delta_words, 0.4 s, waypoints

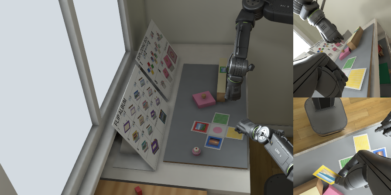R 275 1019 1231, -20 67 71, 12 74 -66, 0, tips 13 32 105, 14 41 105, 6 37 55, -9 36 48, -18 34 44. L 298 1075 1042, -17 91 37, 38 41 -83, 0, tips 17 -37 67, 14 -40 105, 5 -37 63, -9 -34 55, -19 -32 50. Base. Camera 1901, -6 63 77, 100 10 0

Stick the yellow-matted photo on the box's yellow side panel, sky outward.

R left 3 down 6 near 41 tipaway 1 cw 31 tipleft 2t501508498i500498499m500500501r500499500l500500500 L near 1 tipaway 0t501500501i499499500m500500500r500501501l500500501 B500500500
